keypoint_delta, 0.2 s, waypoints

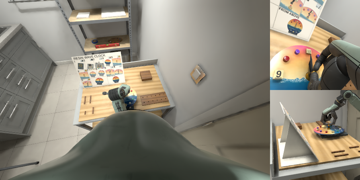R -96 705 390, 0 100 0, 30 0 95, 0, tips 23 42 129, 25 67 132, 8 54 76, -13 51 68. Base. Camera 788, 0 85 53, 100 0 0

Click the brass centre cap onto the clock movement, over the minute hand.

R501512500496500496499500504t502515493i502486492m500500500r500500500 B500500499
